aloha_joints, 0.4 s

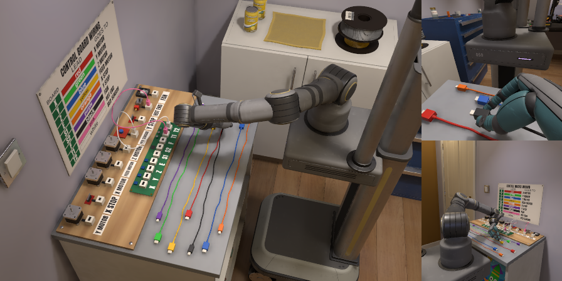R joints -62 73 -61 79 -153 -103 17, 394 67 911, 2 -72 -70, -100 5 -7, 4, tips 13 26 105, 13 47 106, 6 38 53. Torso joints 572. Base. Camera 173 1101 1960, 17 -65 -74, -97 -26 0
[-1.082, 1.281, -1.061, 1.373, -2.674, -1.802, 0.293, 0.05, 0.013, 0.026, 0.105, 0.013, 0.047, 0.106, 0.006, 0.038, 0.053, 0.572, 0.000, 0.000, 0.000]

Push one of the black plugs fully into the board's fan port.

[-1.039, 1.075, -1.147, 1.412, -2.538, -1.813, 0.362, 0.00, 0.013, 0.033, 0.103, 0.014, 0.039, 0.104, 0.006, 0.038, 0.054, 0.572, 0.000, 0.000, 0.000]
